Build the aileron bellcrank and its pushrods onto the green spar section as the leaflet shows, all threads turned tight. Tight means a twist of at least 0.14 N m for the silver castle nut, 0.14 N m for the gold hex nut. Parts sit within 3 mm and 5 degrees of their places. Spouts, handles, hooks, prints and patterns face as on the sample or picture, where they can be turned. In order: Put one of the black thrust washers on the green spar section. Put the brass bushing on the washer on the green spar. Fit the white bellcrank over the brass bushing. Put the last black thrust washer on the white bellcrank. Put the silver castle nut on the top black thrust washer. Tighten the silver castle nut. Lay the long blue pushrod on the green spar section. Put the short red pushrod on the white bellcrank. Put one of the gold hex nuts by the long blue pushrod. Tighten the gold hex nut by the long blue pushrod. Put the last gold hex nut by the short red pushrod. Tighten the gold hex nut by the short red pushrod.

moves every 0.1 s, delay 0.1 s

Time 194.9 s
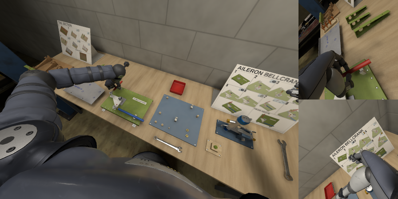C556 R622563304450543575587529540096t515488623i521606624m504606625r487607622l472604602e624590197 L439639369506600497592493462001t518466606i519444608m506455563r490457556l478458551e397568315 E517556

hold
L500500500501499501500
L500502500
L500503500500499500500
L500503500
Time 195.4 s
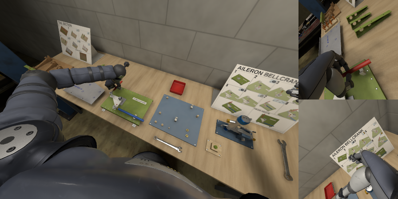C556 R622563304450543575587529540096t515488623i521606624m504606625r487607622l472604602e624590197 L439640370505600498593494463001t518466606i519444608m506455563r490457556l478458551e398569316 E517556

L500502500
L501501501
L500501501
L499501501
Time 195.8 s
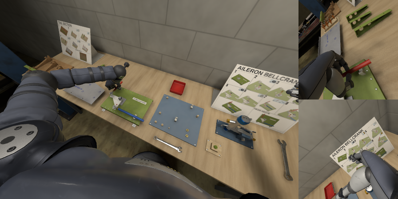C556 R622563304450543575587529540096t515488623i521606624m504606625r487607622l472604602e624590197 L439641370506600498593494463001t518466606i519444608m506455563r490457556l478458551e398569316 E517556

L498501499
hold
L500500498
L501500498
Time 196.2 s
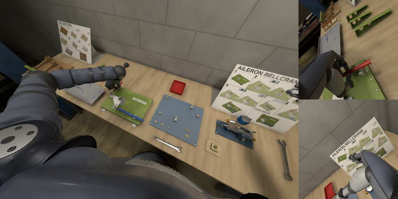C556 R622563304450543575587529540096t515488623i521606624m504606625r487607622l472604602e624590197 L439641370506600498593494463001t518466606i519444608m506455563r490457556l478458551e398569315 E517556

L501500499
L502501500
L501501501
L499502501
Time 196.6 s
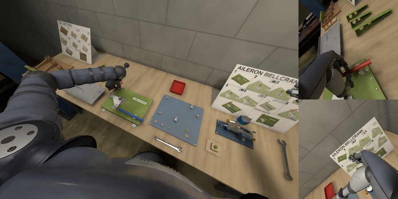C556 R622563304450543575587529540096t515488623i521606624m504606625r487607622l472604602e624590197 L439642369506600498593494463001t517466606i519444608m506455563r490457556l478458551e398569316 E517556

L499505501
L500507500
L500508500
L500507500
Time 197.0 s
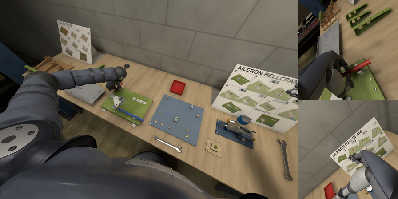C556 R622563304450543575587529540096t515488623i521606624m504606625r487607622l472604602e624590197 L439644370506600498593494463001t518466606i519444608m506455563r490457556l478458551e398571316 E517556

L500504500
hold
hold
L500500499t501496498i500504498
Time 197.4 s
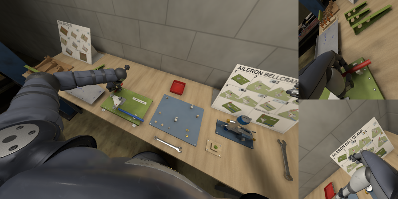C556 R622563304450543575587529540096t515488623i521606624m504606625r487607622l472604602e624590197 L439645370506600498593494463001t518466606i519444608m506455563r490457556l478458551e399571316 E517556

Lt500499499i500501499
Lt500501500i500499500
Lt500503500i500498500
Lt500504502i500497500
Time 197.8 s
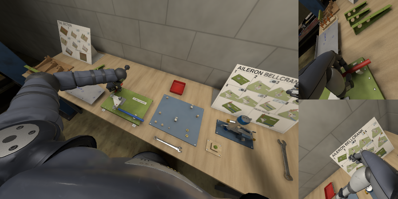C556 R622563304450543575587529540096t515488623i521606624m504606625r487607622l472604602e624590197 L439646370506600498593494463002t518466606i519443608m506455563r490457556l478458551e399571316 E517556

Lt500505501i500496499
Lt500506500i499492500m500501505r500502504l501502503
Lt500503499i499493500m500501506r500501504l500501503
Lm500500506r500502507l500501504
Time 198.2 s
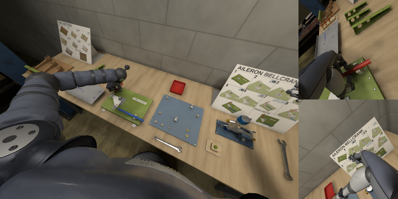C556 R622563304450543575587529540096t515488623i521606624m504606625r487607622l472604602e624590197 L439646369506600498593494463011t518473607i518436608m506456565r490458558l478459552e399571316 E517556

Lm500500506r500500504l500501502
L500498500m500500505r500500504l501502504
L500493500m500501504r500500502
L502487499500501500500r500500502l501501504
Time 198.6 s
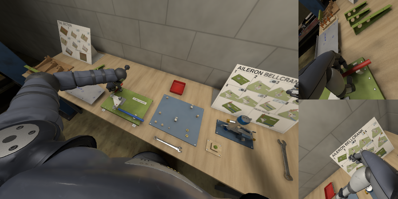C556 R622563304450543575587529540096t515488623i521606624m504606625r487607622l472604602e624590197 L439645369506600498593494463013t518473606i518433608m506456573r490459563l478461557e398571315 E517556

L508485495500505500500r500500502l500500502
L515485490500510500500r500501501
L524485483500515501500r500501501e498493501
L532487477500519501500e501494503
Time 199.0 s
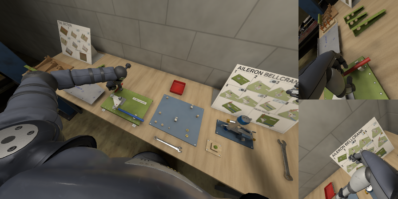C556 R622563304450543575587529540096t515488623i521606624m504606625r487607622l472604602e624590197 L444639366505600497588494454013t518473606i518433608m506457574r490459565l478461559e397568316 E517556

L538492474500522500500e505500504
L540496473500523500500e508501506
L541499471500524500500
L543499471501524500500
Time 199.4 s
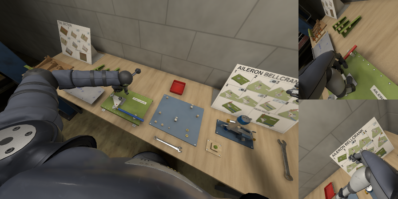C556 R622563304450543575587529540096t515488623i521606624m504606625r487607622l472604602e624590197 L460635355503600496569495427013t518473606i518433608m506457574r490460566l478461559e401568318 E517556

L544501470501525500500
L545501469500526500500
L545501469500526500500e525506512
L545500469500525500500e528505513
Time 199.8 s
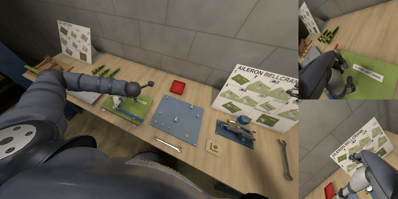C556 R622563304450543575587529540096t515488623i521606624m504606625r487607622l472604602e624590197 L479636342501600496536496407013t518473606i518433608m506457574r490460566l478461559e410572323 E517556

L544500469500525500500e529505512
L544501469501526500500e531506511
L544500469501526500500e533506510
L545500469500526499500e534505509
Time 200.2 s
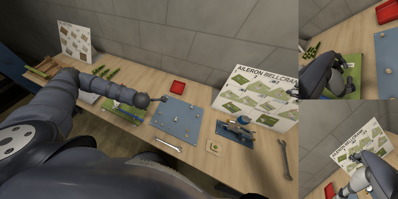C556 R622563304450543575587529540096t515488623i521606624m504606625r487607622l472604602e624590197 L498636329499600497499497400013t518473606i518433608m506457574r490460566l478461559e424575328 E517556

L545500469500525499500e535504508
L544500470501525499500e536503506
L544501469501526499500e538502504
L544501469500526499500e537501503
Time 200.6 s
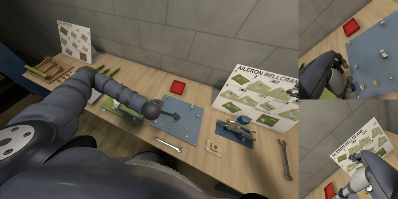C556 R622563304450543575587529540096t515488623i521606624m504606625r487607622l472604602e624590197 L518636316499600499461499408013t518473606i518433608m506457574r490460566l478461559e440576331 E517556

L544500469500525499500e537500502
L544500470500525499500e536499500
L544503470500525499500e536499498
L542507470500525499500e535500496
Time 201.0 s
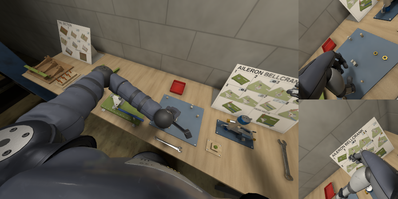C556 R622563304450543575587529540096t515488623i521606624m504606625r487607622l472604602e624590197 L537636303499600500430499429013t518473606i518433608m506457574r490460566l478461559e456575331 E517556

L538511472500524499500e532502494
L533514477500521499500e527503493
L524513484500515499500
L514510490500509499500
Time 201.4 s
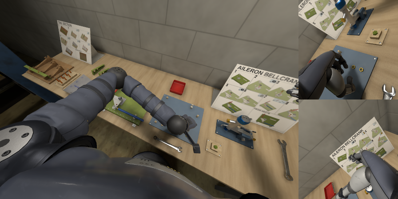C556 R622563304450543575587529540096t515488623i521606624m504606625r487607622l472604602e624590197 L553641292500600500410500456013t518473606i518433608m506457574r490460566l478461559e468576329 E517556

L506505495500505499500
hold
hold
hold
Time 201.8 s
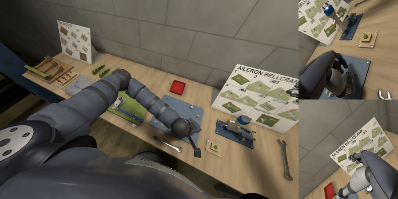C556 R622563304450543575587529540096t515488623i521606624m504606625r487607622l472604602e624590197 L556643290500600501408501462013t518473606i518433608m506457574r490460566l478461559e469577328 E517556

L500506501
L500511501
L499514501499499501500
L499515500
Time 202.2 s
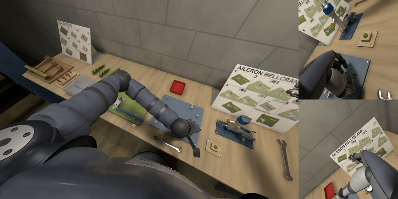C556 R622563304450543575587529540096t515488623i521606624m504606625r487607622l472604602e624590197 L556646290500600500408500462013t518473606i518433608m506457574r490460566l478461559e469579327 E517556

L500514500
L500513500
L500511500e501504498
L500509500
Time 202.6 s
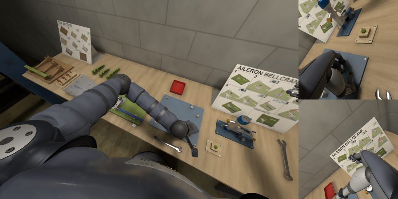C556 R622563304450543575587529540096t515488623i521606624m504606625r487607622l472604602e624590197 L556652290500600499408499461013t518473606i518433608m506457574r490460566l478461559e469583326 E517556

L500505500
hold
hold
Lt500496500i500504500
Lt500495500i500505500
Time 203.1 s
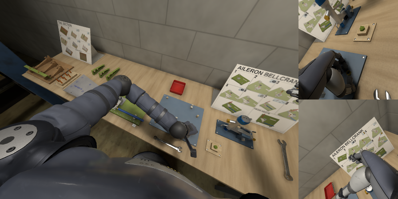C556 R622563304450543575587529540096t515488623i521606624m504606625r487607622l472604602e624590197 L556654290500600500408500461012t518473606i518433607m506457574r490460566l478461559e469583326 E517556

hold
Li501504501
Li501504501
Lt500499500i501505500
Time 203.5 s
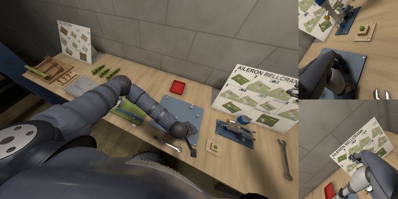C556 R622563304450543575587529540096t515488623i521606624m504606625r487607622l472604602e624590197 L556654290500600500408500461005t518468606i518439608m506457574r490460566l478461559e469583326 E517556

Lt500497500i500505500
Li500505500
Lt500499499i500501499
Lt501497498i501503498m500500498r500500498l501499498
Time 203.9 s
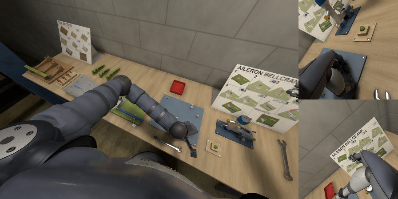C556 R622563304450543575587529540096t515488623i521606624m504606625r487607622l472604602e624590198 L556654290500600500408500461002t517467607i518442608m506457574r490460566l478461559e469583326 E517556

Lt501496497i501504497m500500497r500500497
Lm500500497l501499497
Lt500495498i501506498m500500497r500500497
Lm500500497r500500497l500500498
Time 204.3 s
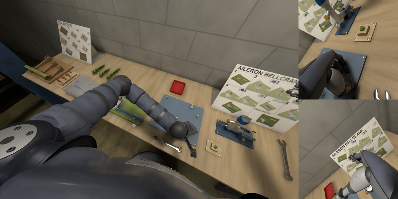C556 R622563304450543575587529540096t515488623i521606624m504606625r487607622l472604602e624590197 L556654290500600500408500461002t518466606i519442607m507457571r490460563l479460557e469583326 E517556

Lm500500497l500500498
L499499500m500500497r500500497l500500498
L498494501500499500500
L495487502500496500500m500500497r500499497l500499498
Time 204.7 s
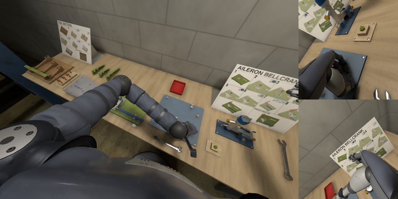C556 R622563304450543575587529540096t515488623i521606624m504606625r487607622l472604602e624590197 L555654290500600500408499461001t518466606i519443608m507457567r490460560l479460554e469583326 E517556

L488480504500490500500
L479477508500483500500
L468476512500476500500m500499498r500499498l500499498e482498505
L459478515500472500500e478499505
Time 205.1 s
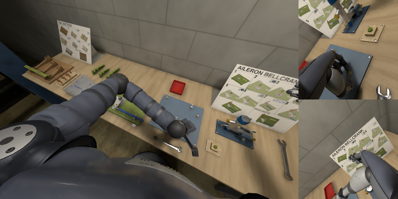C556 R622563304450543575587529540096t515488623i521606624m504606625r487607622l472604602e624590197 L549645293500600499417500444001t518466606i519443608m507457565r490459558l478459553e463582328 E517556

L454483518501470500500e473503503
L450490519500469501500m500499499r499498499e470507500
L449495519500469501500e468509498
L448498519500469501500e467510497
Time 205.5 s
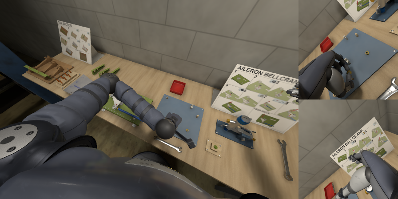C556 R622563304450543575587529540096t515488623i521606624m504606625r487607622l472604602e624590197 L529639300501600499449500414002t518466606i519443608m507455563r490457556l478458551e450584328 E517556

L449498519500469501500e467509495
L449498519500469501500e465507494
L448498519500469501500e463505492
L448498519500469501500e462503491
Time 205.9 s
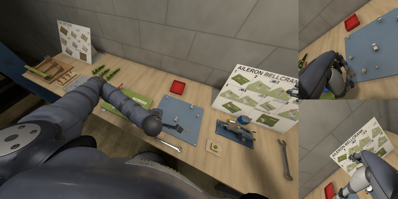C556 R622563304450543575587529540096t515488623i521606624m504606625r487607622l472604602e624590197 L507637308501600499493500400002t518466606i519443608m507455563r490457556l478458551e434587325 E517556

L448498519500469501500e465491496
L449498520500469501500e468477502
L449498520500469501500e468473501
L449498519500470501500e465477495
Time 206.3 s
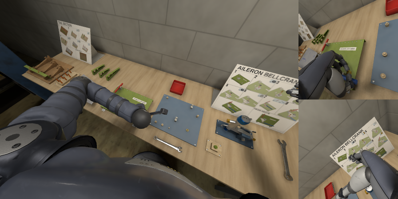C556 R622563304450543575587529540096t515488623i521606624m504606625r487607622l472604602e624590197 L485636316501600500538499407002t518466606i519443608m507455563r490457556l478458551e419580324 E517556

L452498518500471500500e463484489
L455498517500473500500e465487486
L459499515500476501500
L464499514500478501500
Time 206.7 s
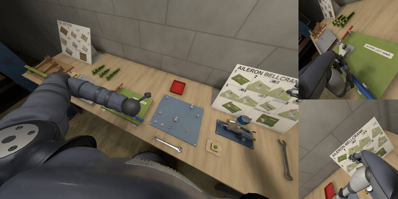C556 R622563304450543575587529540096t515488623i521606624m504606625r487607622l472604602e624590197 L464635324501600500572499431002t518466606i519443608m507455563r490457556l478458551e404573319 E517556

L466500513500479501500
L467501513500480500500
L468504512500481500500
L472506510500483501500
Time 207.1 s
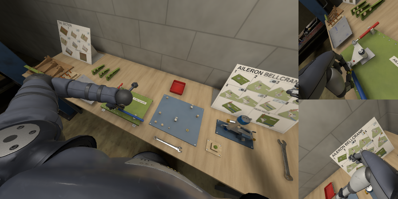C556 R622563304450543575587529540096t515488623i521606624m504606625r487607622l472604602e624590197 L449636329501600500590499457002t518466606i519443608m507455563r490457556l478458551e394571312 E517556

L480507507500487501500
L488507505500492500500
L494505502
L498502500500499500500
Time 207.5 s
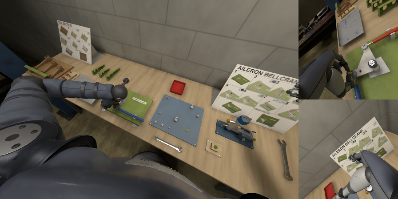C556 R622563304450543575587529540096t515488623i521606624m504606625r487607622l472604602e624590197 L442639332500600500596500472002t518466606i519443608m507455563r490457556l478458551e391570309 E517556

hold
hold
L501503500
L502506500
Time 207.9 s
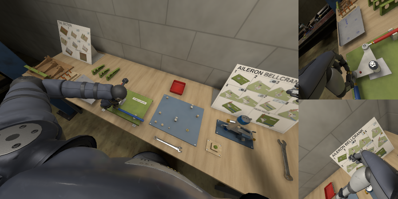C556 R622563304450543575587529540096t515488623i521606624m504606625r487607622l472604602e624590197 L441639332500600500596500473002t518466606i519443608m507455563r490457556l478458551e391571309 E517556

L501507500t500496498i501506496e503500503
L500507500
hold
hold
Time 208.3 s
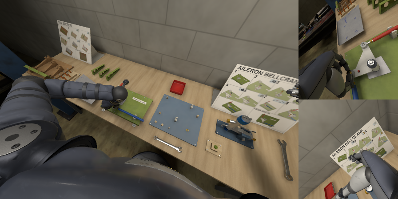C556 R622563304450543575587529540096t515488623i521606624m504606625r487607622l472604602e624590197 L442642332500600500596500473002t518466606i519443608m507455563r490457556l478458551e392571310 E517556

hold
L500501500500515500500t500495498i501507496
L500501501500530500500t500492497i501509495
L499501501500542500500i501510494
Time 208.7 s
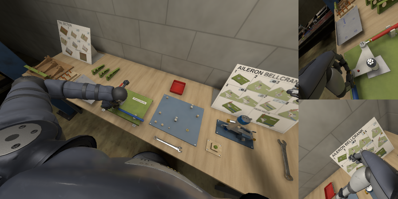C556 R622563304450543575587529540096t515488623i521606624m504606625r487607622l472604602e624590197 L442642332500600500591500459002t518466606i519442608m507455563r490457556l478458551e389569308 E517556

L499501501500551500500
L499500501501555500500
L500500501501556500500
L500500501500556500500
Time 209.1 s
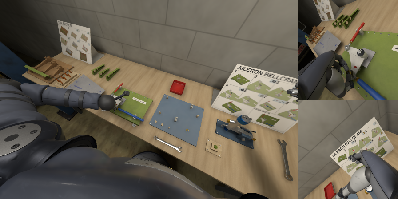C556 R622563304450543575587529540096t515488623i521606624m504606625r487607622l472604602e624590198 L442642333500600500540500408002t517466606i518443608m507455563r490457556l478458551e377561293 E517556

L500500501500555500500
L500500501500548500500
L500500500500540499500
L500501500500536499500
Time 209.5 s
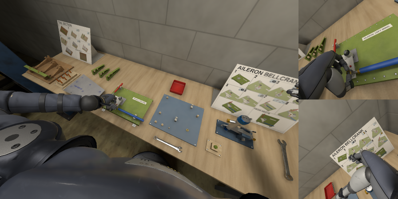C556 R622563304450543575587529540096t515488623i521606624m504606625r487607622l472604602e624590198 L442642333499600499467499405002t517466606i518443608m507455563r490457556l478458551e370553280 E517556

L500500501501531499500
L500500501501526499500
L500500500500523500500
L500500501500522500500
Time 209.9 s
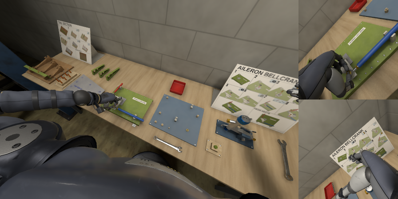C556 R622563304450543575587529540096t515488623i521606624m504606625r487607622l472604602e624590198 L442642333500600499430500428002t518466607i518443608m507455563r490457556l478458551e369551278 E517556

L500500501500522500500
L500500501501524500500
L501500500501525500500
L501500500500525500500
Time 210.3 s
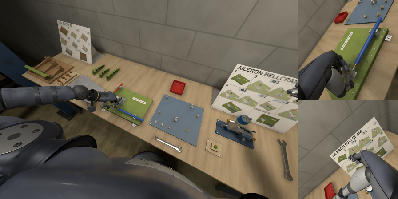C556 R622563304450543575587529540096t515488623i521606624m504606625r487607622l472604602e624590198 L442642334500600500411500455002t518466607i518443608m507455563r490457556l478458551e370552280 E517556

L501500500500525500500
L501500500500533500500
L501500500500545500500e512509528
L502500500500553499500
